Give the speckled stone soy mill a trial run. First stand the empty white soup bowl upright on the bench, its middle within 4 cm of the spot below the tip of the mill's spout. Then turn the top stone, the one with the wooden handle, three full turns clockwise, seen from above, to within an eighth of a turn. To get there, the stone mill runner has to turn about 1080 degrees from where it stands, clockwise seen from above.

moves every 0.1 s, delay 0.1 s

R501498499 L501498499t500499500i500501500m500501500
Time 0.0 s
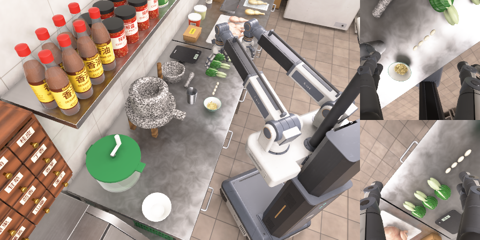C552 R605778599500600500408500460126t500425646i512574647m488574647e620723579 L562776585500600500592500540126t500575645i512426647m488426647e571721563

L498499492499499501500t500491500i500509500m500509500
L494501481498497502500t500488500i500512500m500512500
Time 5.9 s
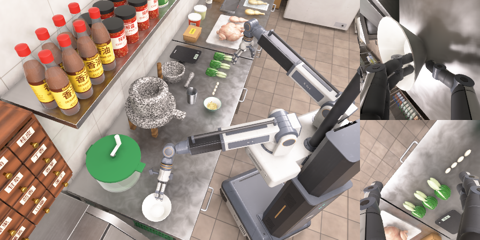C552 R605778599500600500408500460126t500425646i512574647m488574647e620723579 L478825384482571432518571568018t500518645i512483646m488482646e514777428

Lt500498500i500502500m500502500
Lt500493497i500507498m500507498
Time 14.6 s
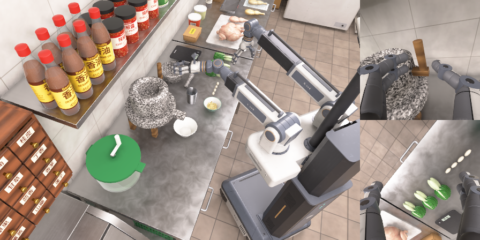C552 R605778599500600500408500460126t500425646i512574647m488574647e620723579 L494750544402513514516524596040t500529646i512472646m488472647e569744515

hold
hold
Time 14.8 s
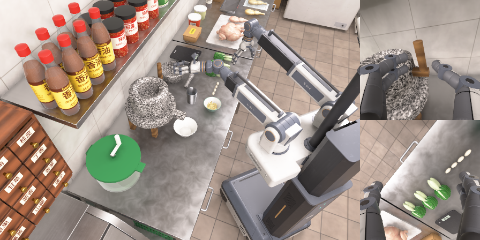C552 R605778599500600500408500460126t500425646i512574647m488574647e620723579 L495749544402512513516524596040t500529646i512472646m488472647e569744515

L486499500
L472500502
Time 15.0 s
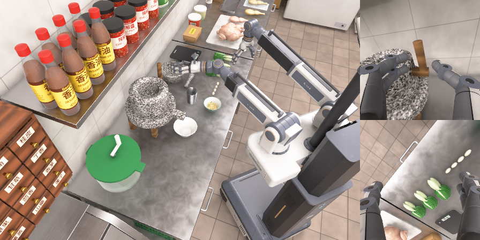C552 R605778599500600500408500460126t500425646i512574647m488574647e620723579 L494750544402512513516524596040t500529646i512472646m488472647e569744515

L464500503
L465499503
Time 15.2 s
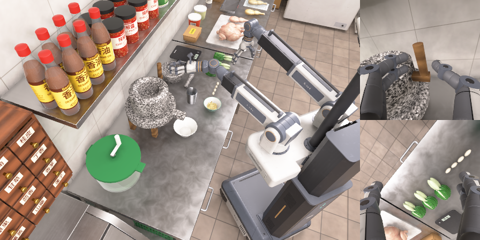C552 R605778599500600500408500460126t500425646i512574647m488574647e620723579 L485750545402513513516524596040t500529646i512472646m488472647e561744517

L466498503
L466498503t500496500i500504500m500504500
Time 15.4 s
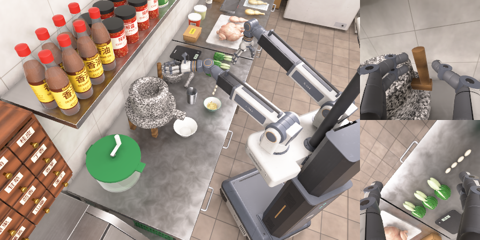C552 R605778599500600500408500460126t500425646i512574647m488574647e620723579 L478750546402513513516524596040t500529646i512472646m488472647e554744519

L466499503t500495500m500505500
L468499503t500495500i500504500m500505500
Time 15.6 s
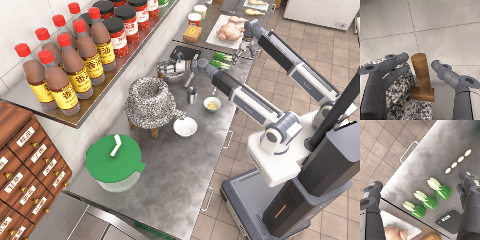C552 R605778599500600500408500460126t500425646i512574647m488574647e620723579 L471750547402513513516524596035t500526645i512475646m488475647e548744520

L480498502t500495500i500504500m500505500
L493498500t500495500i500504500m500505500
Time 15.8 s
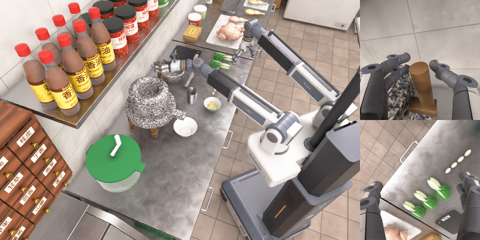C552 R605778599500600500408500460126t500425646i512574647m488574647e620723579 L465750548402513513516524596030t500524645i512477646m488477647e543744521

Lt500495500i500504500m500505500
Lt500495500i500504500m500505500
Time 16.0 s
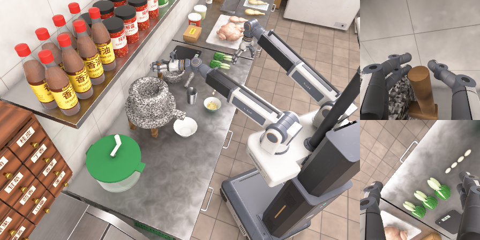C552 R605778599500600500408500460126t500425646i512574647m488574647e620723579 L465750548402513513516524596024t500520645i512479646m488480647e543744521

Lt500495500i500504500m500505500
Lt500495500i500504500m500505500
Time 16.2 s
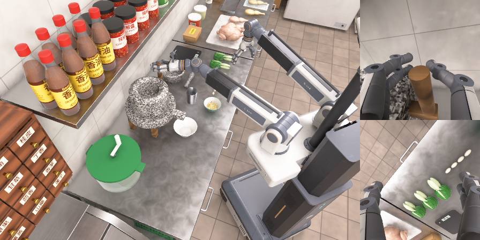C552 R605778599500600500408500460126t500425646i512574647m488574647e620723579 L465750548402513513516524596020t500518645i512481646m488482647e543744521

Lt500495500i500504500m500505500
Lt500495500i500504500m500505500
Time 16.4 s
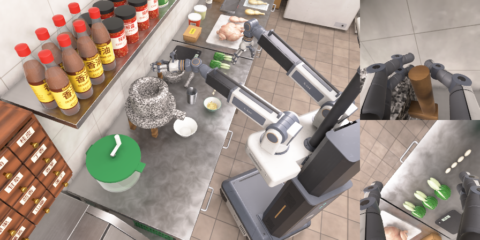C552 R605778599500600500408500460126t500425646i512574647m488574647e620723579 L465750548402513513516524596014t500515645i512483646m488485647e543744521

Lt500495500i500504500m500505500
L502497499t500495500i500504500m500505500
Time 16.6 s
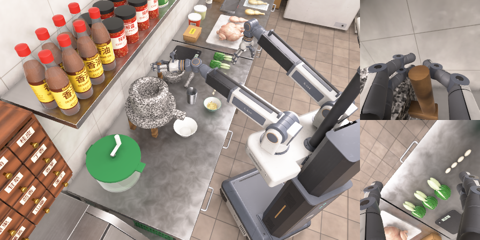C552 R605778599500600500408500460126t500425646i512574647m488574647e620723579 L465750548402513513516524596009t500512645i512485646m488488647e543744521

Lt500495500i500504500m500505500
Lt500495500i500504500m500505500
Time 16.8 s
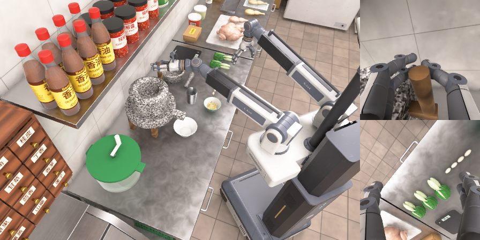C552 R605778599500600500408500460126t500425646i512574647m488574647e620723579 L465750548402513513516524596002t500509645i512488646m488491647e543744521

Li500504500m500505500
Li500504500
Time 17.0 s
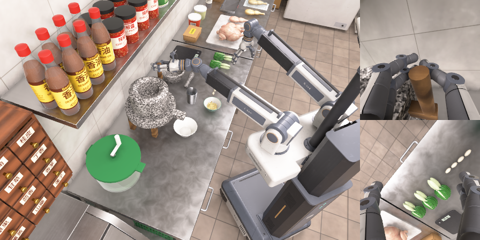C552 R605778599500600500408500460126t500425646i512574647m488574647e620723579 L465750548402513513516524596000t500506645i512490646m488494647e543744521

L508498497i500504500
L522498492501499500500i500504500
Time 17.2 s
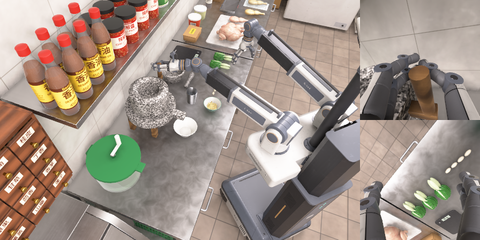C552 R605778599500600500408500460126t500425646i512574647m488574647e620723579 L466750547402513513516524596000t500506646i512492646m488495647e544744521

L533498483501496500500t500495498i500502499m500504498
L538498471500493500500t500482491i500508496m500511495
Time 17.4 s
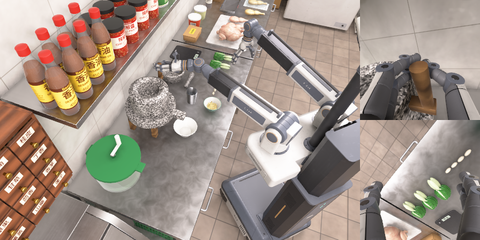C552 R605778599500600500408500460126t500425646i512574647m488574647e620723579 L470750546402513512515523596000t500510647i512494646m488496647e546744520

L537498460500491500500t500470482i500516490m500519489
L532498450500490500500t500464475i500521487m500523485
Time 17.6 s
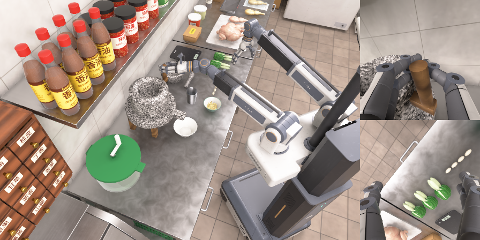C552 R605778599500600500408500460126t500425646i512574647m488574647e620723579 L478750541401513508510523597000t500508646i512497645m488499645e553744518

L524498443500489500500t500467477i500517490m500521487
L517498442500488500500t500471479
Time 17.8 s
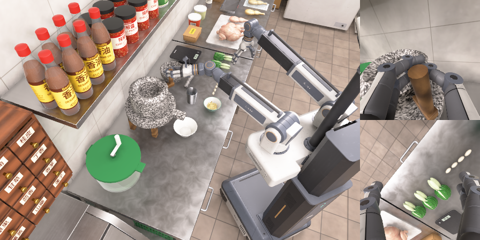C552 R605778599500600500408500460126t500425646i512574647m488574647e621723579 L484750531401513500503523597000t500502644i512500642m488502644e560744513

L509498443500487500500t500473481m500518489
L502498442500488500500
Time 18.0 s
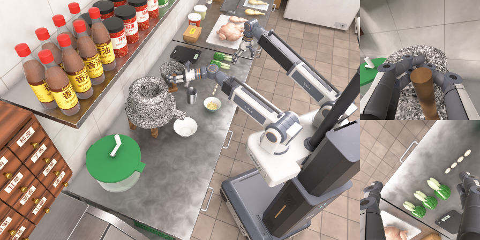C552 R605778599500600500408500460126t500425646i512574647m488574647e620723579 L486750517401513490493523597000t500501643i512500642m488503643e564744504

L494499442500488500500
L488499442500488500500
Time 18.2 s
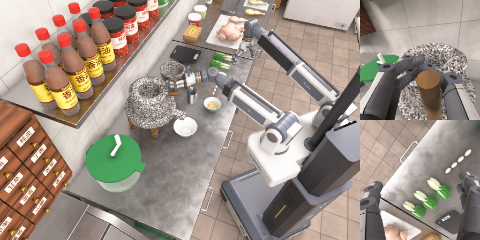C552 R605778599500600500408500460126t500425646i512574647m488574647e620723579 L485750506402513482485523596000t500501643i512500642m488503643e563744499

L482499444500489500500
L475499445500490500500t500476483i500514492m500516490
